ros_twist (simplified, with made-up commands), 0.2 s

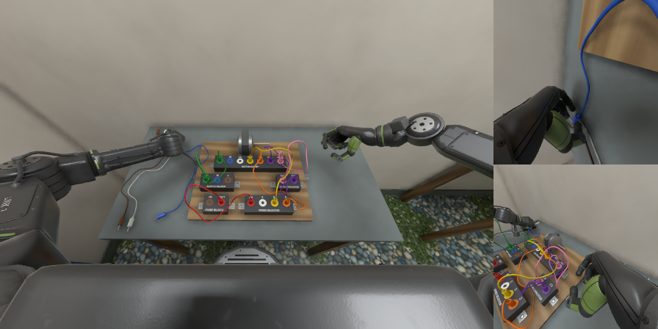R 429 -263 152, -25 54 -80, 91 40 -1, 12, tips 17 28 106, 17 66 108, 6 44 74, -10 41 66, -21 39 60. L 566 335 8, 11 65 -75, -97 23 6, 12, tips 18 -28 107, 17 -66 108, 7 -44 74, -10 -41 66, -21 -39 60. Base. Head 0 56. Camera 94 -1 587, 56 0 -83, 0 -100 0

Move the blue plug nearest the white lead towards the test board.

right_twist: {linear: {x: 0.000, y: 0.000, z: 0.000}, angular: {x: 0.00, y: 0.00, z: 0.00}}
right_gripper: {position: 0.012}
right_thumb: {thumb_x: 0.000, thumb_y: 0.000, thumb_z: 0.000}
right_index: {index_x: 0.000, index_y: 0.000, index_z: 0.000}
right_middle: {middle_x: 0.000, middle_y: 0.000, middle_z: 0.000}
right_ring: {ring_x: 0.000, ring_y: 0.000, ring_z: 0.000}
right_little: {little_x: 0.000, little_y: 0.000, little_z: 0.000}
left_twist: {linear: {x: 0.000, y: 0.002, z: -0.028}, angular: {x: 0.00, y: 0.00, z: 0.00}}
left_gripper: {position: 0.012}
left_thumb: {thumb_x: 0.000, thumb_y: 0.000, thumb_z: 0.000}
left_index: {index_x: 0.000, index_y: 0.000, index_z: 0.000}
left_middle: {middle_x: 0.000, middle_y: 0.000, middle_z: 0.000}
left_ring: {ring_x: 0.000, ring_y: 0.000, ring_z: 0.000}
left_little: {little_x: 0.000, little_y: 0.000, little_z: 0.000}
cmd_vel: {linear: {x: 0.000, y: 0.000}, angular: {z: 0.00}}
head: {pan: 0.00, tilt: 0.00}
